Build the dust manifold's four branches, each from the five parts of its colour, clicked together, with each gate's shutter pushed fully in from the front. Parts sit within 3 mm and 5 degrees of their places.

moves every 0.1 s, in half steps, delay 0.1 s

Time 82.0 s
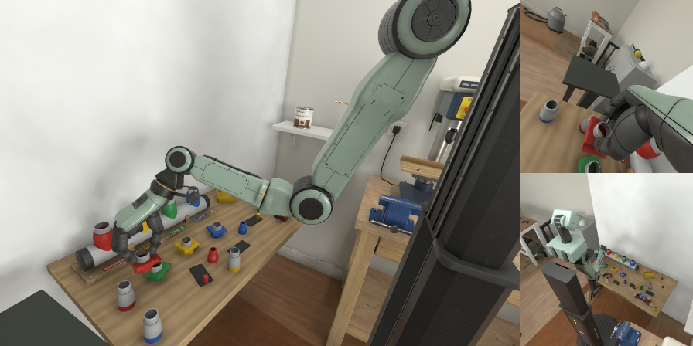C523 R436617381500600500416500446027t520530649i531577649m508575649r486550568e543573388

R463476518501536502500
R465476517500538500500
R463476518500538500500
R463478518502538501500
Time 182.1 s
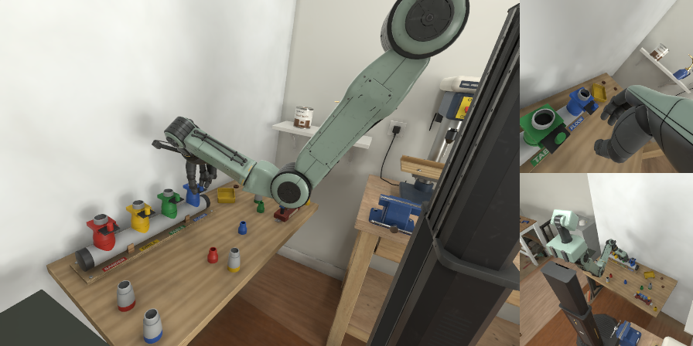C523 R461607449500600502529498596043t519525648i531587650m508587650r487548580e536570394

R537544420498476501500
R539548421498476499500
R542550425498476499500
R543554429498476501500
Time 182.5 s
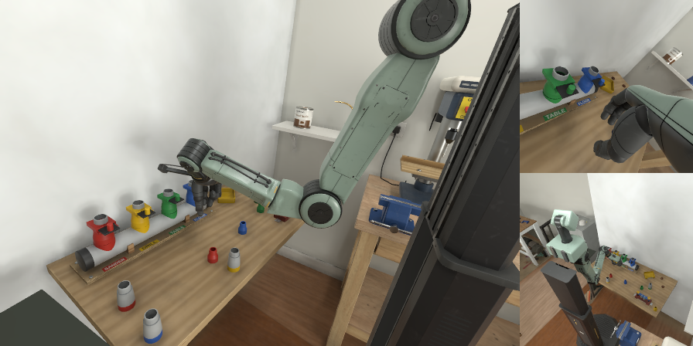C523 R470617432501600501510499599044t519524649i531588650m508587650r487548580e554576386

R543558435498478501500
R537558445498480501500
R528554457498484501500
R518546475498488501500
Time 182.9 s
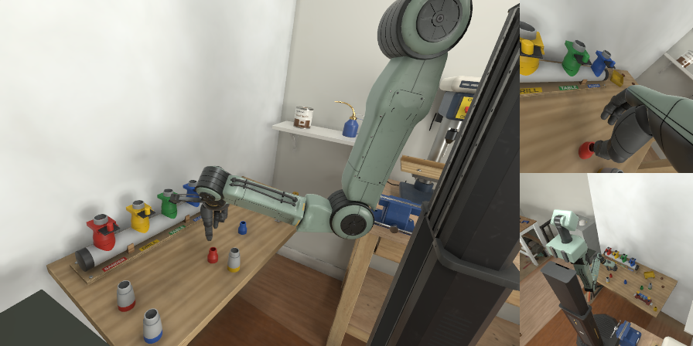C523 R478630419500600501495499600044t519524649i531588650m508587650r487548580e569578383

R509536487498494501500
R503520495
hold
hold
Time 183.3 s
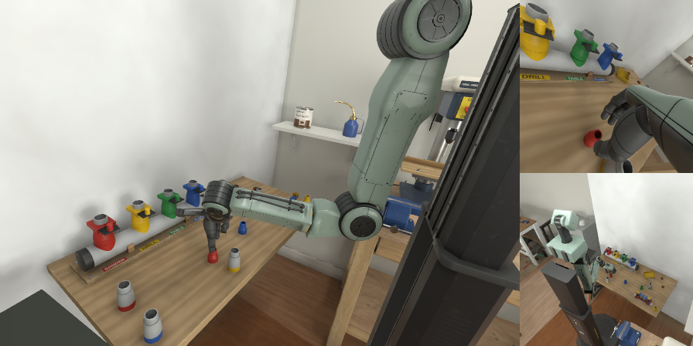C523 R479634418500600500492500600044t519524649i531588650m508587650r487548580e572578383

hold
R502526501500498500500
R502552501
R502552499
R500540500
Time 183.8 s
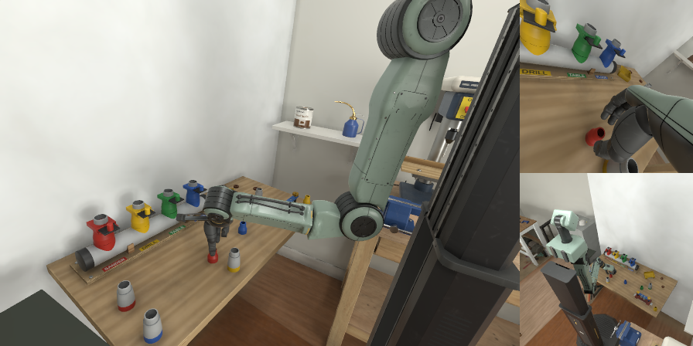C523 R479642418500600500491500600044t519524649i531588650m508587650r487548580e572578383

R500530500
R500520500
hold
R500502500
